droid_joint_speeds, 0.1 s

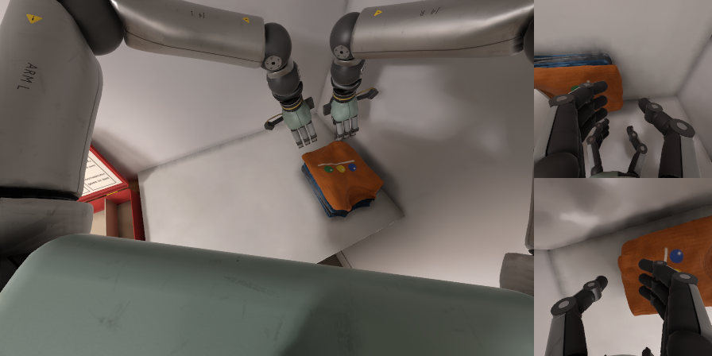R joints 113 15 -125 84 -74 11 -47, 629 -184 178, 15 -25 -96, -93 -37 -5, 45, tips 0 -32 145, 23 31 147, 0 31 147, -23 31 147. L joints 108 15 -113 95 -49 8 15, 581 -57 185, 19 -34 -92, 92 38 6, 45, tips 0 32 145, 23 -30 147, 0 -31 147, -23 -31 147. Torso joints 739. Base. Camera 123 8 649, 50 6 -86, 12 -99 0

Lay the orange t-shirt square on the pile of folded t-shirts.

[0.19, 0.05, 0.02, 0.21, 0.01, 0.27, 0.27, 0.61, 0.000, -0.016, 0.000, 0.000, 0.012, 0.000, 0.000, 0.012, 0.000, 0.000, 0.012, 0.000, 0.19, 0.14, 0.02, 0.27, -0.18, 0.12, 0.00, 0.61, 0.000, 0.012, 0.000, 0.000, -0.012, 0.000, 0.000, -0.012, 0.000, 0.000, -0.012, 0.000, -0.001, 0.000, 0.000, 0.00]
